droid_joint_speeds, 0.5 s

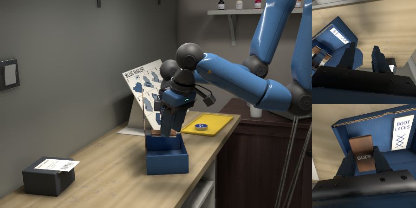R joints -19 14 86 -1 -93 12, 523 -68 91, 12 1 -99, -13 99 0, 43. L joints 3 3 116 12 -104 -35, 485 195 187, 25 -18 -95, 58 81 0, 40. Torso joints 816. Base. Camera 426 1293 541, 9 -97 -25, -100 -8 -3

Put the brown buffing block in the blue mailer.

[0.01, 0.09, -0.33, 0.02, 0.16, -0.01, 0.59, 0.00, 0.00, -0.01, 0.00, 0.00, 0.00, 0.57, 0.000, 0.000, 0.000, 0.000]
